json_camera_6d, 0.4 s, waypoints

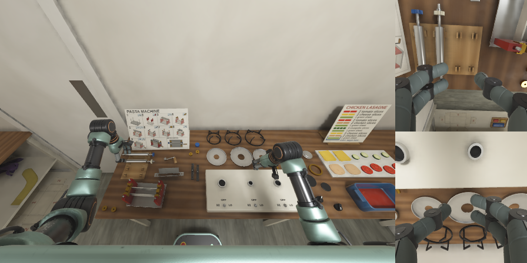R 330 181 705, 0 46 89, -100 3 -1, 24, tips 0 -21 146, 12 20 147, -12 20 147. L -400 137 748, 0 66 75, 0 75 -66, 33, tips 0 26 145, 12 -24 147, -12 -24 147. Base. Head 0 49. Camera 843, 0 -65 -76
{"right": {"position": [0.330, 0.181, 0.705], "rotation": [0.034, 0.887, -0.461, -0.999, 0.031, -0.014], "gripper": 0.024, "thumb": [0.000, -0.021, 0.146], "index": [0.012, 0.020, 0.147], "middle": [-0.012, 0.020, 0.147]}, "left": {"position": [-0.400, 0.137, 0.748], "rotation": [1.000, 0.001, -0.002, -0.002, 0.753, -0.658], "gripper": 0.033, "thumb": [0.000, 0.026, 0.145], "index": [0.012, -0.024, 0.147], "middle": [-0.012, -0.024, 0.147]}, "base": [0.000, 0.000, 0.000], "head": [0.001, 0.856]}

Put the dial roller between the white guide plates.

{"right": {"position": [0.329, 0.181, 0.703], "rotation": [0.035, 0.887, -0.461, -0.999, 0.033, -0.012], "gripper": 0.023, "thumb": [0.000, -0.021, 0.146], "index": [0.012, 0.020, 0.147], "middle": [-0.012, 0.020, 0.146]}, "left": {"position": [-0.401, 0.137, 0.747], "rotation": [1.000, 0.000, -0.004, -0.002, 0.753, -0.658], "gripper": 0.033, "thumb": [0.000, 0.025, 0.146], "index": [0.012, -0.024, 0.146], "middle": [-0.012, -0.024, 0.146]}, "base": [0.006, -0.010, 0.000], "head": [0.002, 0.855]}
